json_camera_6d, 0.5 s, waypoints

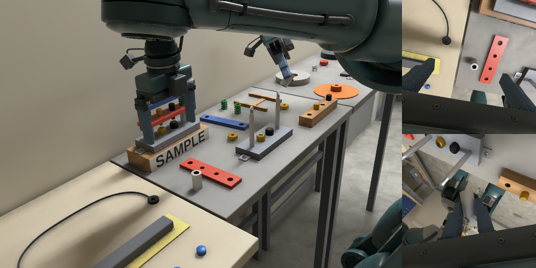R 241 -161 963, 24 91 -34, 42 22 88, 21. L -63 -15 715, 7 89 45, 66 -38 65, 110. Base. Camera 456, -7 -89 -45
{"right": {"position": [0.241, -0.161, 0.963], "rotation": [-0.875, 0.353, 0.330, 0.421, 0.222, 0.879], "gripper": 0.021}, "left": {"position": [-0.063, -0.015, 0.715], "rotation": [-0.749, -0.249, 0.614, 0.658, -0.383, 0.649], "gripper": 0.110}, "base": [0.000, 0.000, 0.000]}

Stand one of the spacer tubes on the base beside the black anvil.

{"right": {"position": [0.203, -0.169, 0.902], "rotation": [-0.241, 0.506, 0.828, 0.923, -0.145, 0.357], "gripper": 0.000}, "left": {"position": [-0.063, -0.015, 0.715], "rotation": [-0.749, -0.249, 0.614, 0.658, -0.383, 0.648], "gripper": 0.110}, "base": [0.000, 0.000, 0.000]}
